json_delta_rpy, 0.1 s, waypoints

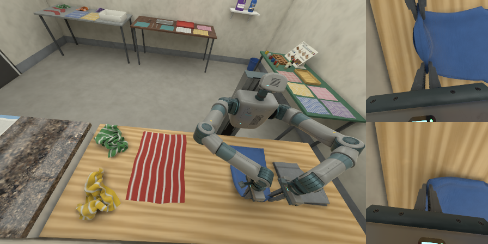R 682 -146 908, 11 14 -98, -99 1 -11, 6. L 684 -2 908, 11 -17 -98, -99 1 -11, 9. Base. Camera 865 -602 1752, -63 5 -77, -5 99 11

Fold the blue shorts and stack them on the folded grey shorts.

{"right": {"position": {"x": -16.0, "y": -0.6, "z": 57.2}, "rotation": {"roll": 0.1, "pitch": -4.9, "yaw": 0.0}, "grip": 0.04}, "left": {"position": {"x": -16.0, "y": -1.4, "z": 57.5}, "rotation": {"roll": 0.1, "pitch": -4.7, "yaw": -0.1}, "grip": 0.04}, "base": {"forward": 0.0, "left": -0.3, "turn_left": 0.0}}
